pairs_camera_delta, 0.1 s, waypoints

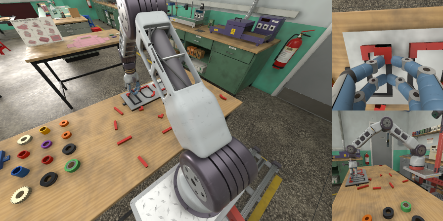R -227 -135 836, -4 68 73, 81 -41 43, 8, tips 18 -11 145, 18 13 146, -18 4 146, -18 -7 146. Base. Head -36 47. Camera 574, 0 -68 -74

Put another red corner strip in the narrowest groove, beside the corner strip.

position x=-1 y=+2 z=+3 rotation rx=+2.1 ry=+2.4 rz=-1.8 grip=-8 thumb thumb_x=+0 thumb_y=+10 thumb_z=-4 index index_x=+0 index_y=-16 index_z=-7 middle middle_x=+0 middle_y=-17 middle_z=-9 ring ring_x=+0 ring_y=+16 ring_z=-8 | base forward=+0 left=+0 turn_left=+0.0 | head pan=+0.1 tilt=+0.0
